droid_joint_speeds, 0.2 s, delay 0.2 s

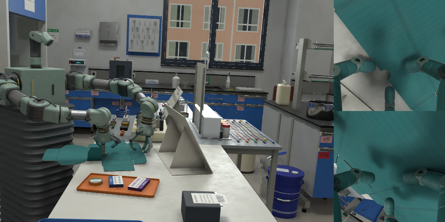R joints 77 6 -87 63 -97 89 -41, 497 97 874, -32 44 -84, -45 -85 -28, 51, tips 0 -34 134, 29 16 136, -29 17 135. L joints 90 26 -111 53 -96 91 -135, 613 239 864, -10 -10 -99, -65 -75 14, 50, tips 0 34 135, 29 -16 135, -29 -16 134. Torso joints 357. Base. Camera 1754 -1064 1389, -59 79 -17, 79 61 5

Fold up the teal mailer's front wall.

[0.00, 0.00, 0.00, -0.01, 0.00, 0.00, -0.01, 0.50, 0.000, 0.000, 0.000, 0.000, 0.000, 0.000, 0.000, 0.000, 0.000, 0.02, 0.02, 0.04, 0.04, 0.13, 0.15, -0.05, 0.63, 0.000, 0.000, 0.000, 0.000, 0.000, 0.000, 0.000, 0.000, 0.000, 0.000, 0.000, 0.000, 0.00]
